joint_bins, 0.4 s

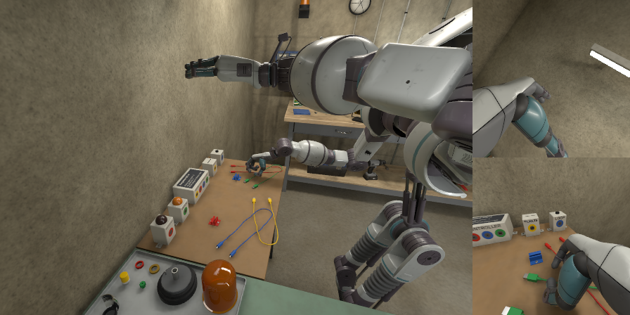R joints 1 33 6 118 21 -61 66, 591 -392 26, 35 40 -85, 74 -67 -1, 13, tips 24 34 133, 26 81 135, 8 54 93. L joints -36 132 66 125 29 -61 168, 706 59 682, 69 -69 -25, -73 -66 -20, 119, tips 21 14 152, 30 -130 154, 6 -130 154. Torso joints 548. Base. Camera 543 801 803, 10 -87 -49, -99 -11 -1

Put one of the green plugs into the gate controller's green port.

128 127 127 127 127 129 128 23 128 130 129 128 130 129 129 128 128 128 128 128 128 128 128 128 255 128 128 128 128 128 128 128 128 128 128 128 128 128
